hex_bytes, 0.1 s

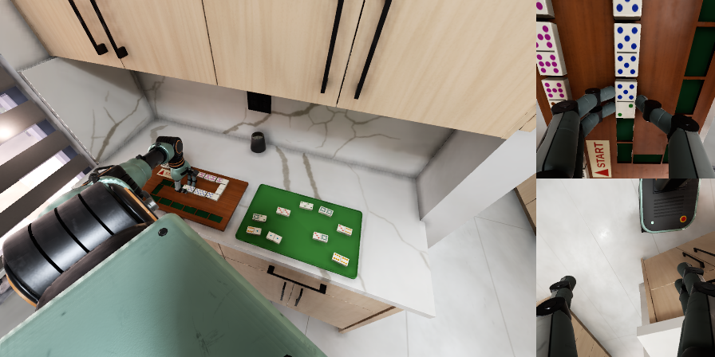R 322 664 -118, 8 100 -6, -73 10 68, 126, tips 0 -75 146, 12 74 147, -12 74 147. L -347 746 582, 0 100 0, -37 0 -93, 23, tips 0 20 146, 12 -20 147, -12 -20 147. Base. Head 40 50. Camera 783, 0 76 65, 100 0 0

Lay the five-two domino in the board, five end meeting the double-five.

8008008008008008000008008008008008008008008008007F97F87F1800800800C8D80081F8038007E18038007E1802800800800800800
